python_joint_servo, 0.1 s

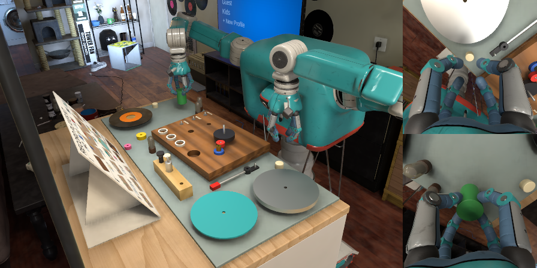R joints 89 95 -64 134 -70 89 -24, 339 -323 89, 1 0 -100, -9 -100 0, 33, tips 0 -23 122, 23 0 122, 0 23 122, -22 0 122. L joints 100 80 -60 133 -62 95 84, 324 240 138, 1 0 -100, 100 9 0, 31, tips 0 23 123, 22 0 123, 0 -22 123, -23 0 123. Torso joints 275. Base. Camera 883 797 584, -42 -76 -49, -86 52 -6
right.servo_j([1.556, 1.655, -1.118, 2.337, -1.220, 1.562, -0.422])
right.gripper.move(0.033)
right.move_thumb(0.000, -0.023, 0.122)
right.move_index(0.023, 0.000, 0.122)
right.move_middle(0.000, 0.023, 0.122)
right.move_ring(-0.022, 0.000, 0.122)
left.servo_j([1.744, 1.391, -1.048, 2.321, -1.078, 1.662, 1.462])
left.gripper.move(0.031)
left.move_thumb(0.000, 0.023, 0.123)
left.move_index(0.022, 0.000, 0.123)
left.move_middle(0.000, -0.022, 0.123)
left.move_ring(-0.023, 0.000, 0.123)
torso.move(0.275)
base.move(0.000, 0.000, 0.000)

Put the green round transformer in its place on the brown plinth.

right.servo_j([1.645, 1.477, -1.113, 2.264, -1.198, 1.623, -0.294])
right.gripper.move(0.018)
right.move_thumb(0.000, -0.005, 0.113)
right.move_index(-0.003, 0.000, 0.108)
right.move_middle(0.000, -0.003, 0.108)
right.move_ring(0.003, 0.000, 0.108)
left.servo_j([1.745, 1.393, -1.046, 2.320, -1.076, 1.663, 1.461])
left.gripper.move(0.032)
left.move_index(0.023, 0.000, 0.123)
left.move_middle(0.000, -0.023, 0.124)
left.move_ring(-0.022, 0.000, 0.124)
